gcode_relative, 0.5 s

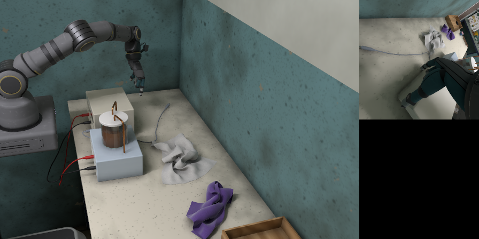R 511 194 139, -16 26 -95, 20 -93 -29, 60, tips 12 -10 103, 12 89 103, 5 37 62. Base. Camera 207 -1264 836, 28 82 -50, 95 -31 4

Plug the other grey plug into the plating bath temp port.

G91 G1 X30.1 Y2.1 Z-20.2 A-2.6 B-5.9 C7.6 S33.7
M100 (thumb) 0.2 18.0 -11.1
M100 (index) -0.1 -20.3 -11.5
